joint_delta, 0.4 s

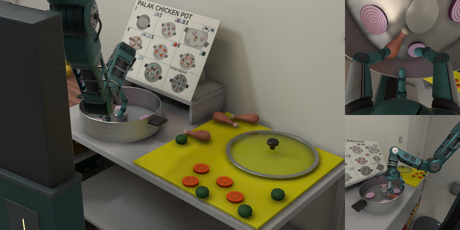R joints -19 19 90 37 -103 121, 425 182 77, -15 -10 -98, 5 -99 9, 62, tips 0 -39 153, 34 19 153, -34 20 152. Torso joints 781. Base. Camera -947 -932 978, 76 47 -46, 53 -85 1

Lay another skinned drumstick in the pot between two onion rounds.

R614507610504451556505t500497500i503501500m498501501
